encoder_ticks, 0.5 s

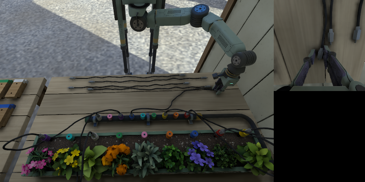R joints -80 101 98 69 77 86 106, 665 456 20, 0 0 -100, -100 6 0, 24. Torso joints 595. Base. Camera 1123 -18 716, -56 -1 -83, 1 100 -2
1136,3201,3167,2831,2919,3032,3255,24,595,0,0,2048

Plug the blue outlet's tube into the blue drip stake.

1124,3203,3165,2865,2920,3025,3232,24,595,0,0,2048
